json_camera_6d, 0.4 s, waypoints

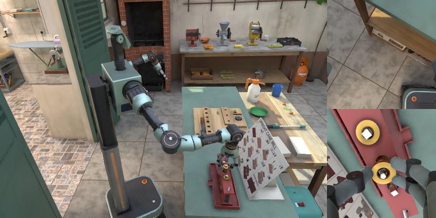R 347 317 1233, -1 84 54, -91 -23 34, 21, tips 0 -19 144, 12 19 146, -12 20 146. L -5 -311 2082, 43 65 62, 41 47 -78, 126, tips 0 75 145, 12 -74 147, -12 -74 147. Base. Camera 1100, -4 -85 -53
{"right": {"position": [0.347, 0.317, 1.233], "rotation": [-0.410, 0.490, -0.769, -0.912, -0.229, 0.340], "gripper": 0.021, "thumb": [0.000, -0.019, 0.144], "index": [0.012, 0.019, 0.146], "middle": [-0.012, 0.020, 0.146]}, "left": {"position": [-0.005, -0.311, 2.082], "rotation": [0.802, -0.593, 0.063, 0.410, 0.472, -0.780], "gripper": 0.126, "thumb": [0.000, 0.075, 0.145], "index": [0.012, -0.074, 0.147], "middle": [-0.012, -0.074, 0.147]}, "base": [0.000, 0.000, 0.000]}

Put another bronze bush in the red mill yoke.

{"right": {"position": [0.347, 0.325, 1.238], "rotation": [-0.411, 0.480, -0.775, -0.912, -0.227, 0.343], "gripper": 0.007, "thumb": [0.000, 0.010, 0.130], "index": [0.012, -0.009, 0.133], "middle": [-0.012, -0.007, 0.134]}, "left": {"position": [-0.005, -0.311, 2.082], "rotation": [0.802, -0.594, 0.063, 0.410, 0.472, -0.781], "gripper": 0.126, "thumb": [0.000, 0.075, 0.145], "index": [0.012, -0.074, 0.147], "middle": [-0.012, -0.074, 0.147]}, "base": [0.001, 0.000, 0.000]}
